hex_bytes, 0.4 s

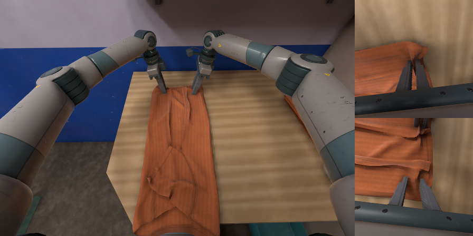R 87 529 633, -23 97 0, 0 1 100, 33. L -69 528 629, 22 97 0, 0 0 100, 10. Base. Head 0 50. Camera 1348, 0 77 64, 100 0 0

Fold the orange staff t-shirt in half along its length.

80287D7C982B8028059B07FD8017F6800800800F5D800800800800800
